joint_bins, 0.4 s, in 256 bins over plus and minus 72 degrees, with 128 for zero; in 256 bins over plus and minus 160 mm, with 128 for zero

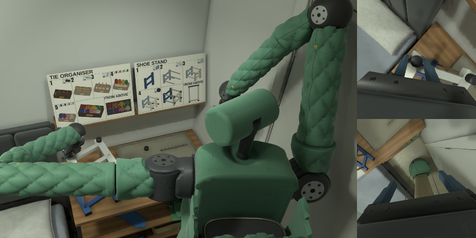R joints 166 -1 -147 139 -14 29 -135, 444 -15 581, 0 0 -100, 0 -100 0, 110. L joints 74 96 -97 118 55 -64 84, 546 697 307, 25 30 -92, 77 -64 0, 40. Torso joints 932. Base. Camera -689 285 1579, 77 -7 -64, -3 -100 7

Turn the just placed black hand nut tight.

128 128 128 128 128 128 128 255 129 126 132 118 160 122 107 93 128 128 128 128
